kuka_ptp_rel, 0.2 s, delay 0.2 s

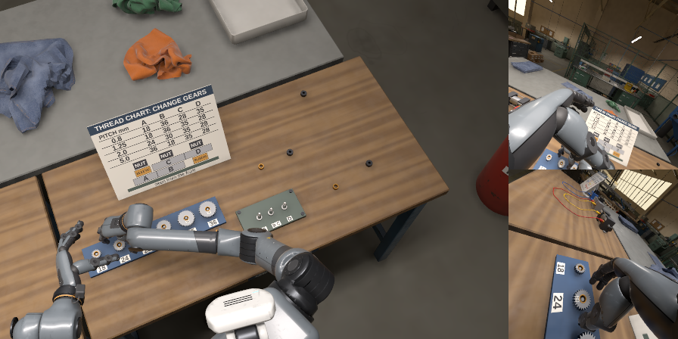R joints 38 12 -41 72 30 -55 8, 646 15 923, -1 0 -100, 79 61 -1, 56, tips 17 11 124, 27 83 125, 6 83 124, -13 40 67. L joints 23 61 5 127 -103 58 -103, 486 84 1364, 15 -88 -45, -99 -15 -4, 96, tips 17 13 122, 29 -106 124, 6 -107 125, -18 -107 121. Torso joints 798. Base. Camera -73 108 2581, 32 -32 -89, -69 -72 0

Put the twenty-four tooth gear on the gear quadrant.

R: PTP_REL {A1 0.09, A2 -0.76, A3 -0.62, A4 -2.60, A5 0.15, A6 2.09, A7 -0.49}
R: GRIP(55.9)
L: PTP_REL {A1 -0.08, A2 0.00, A3 0.05, A4 0.02, A5 0.02, A6 -0.02, A7 -0.03}
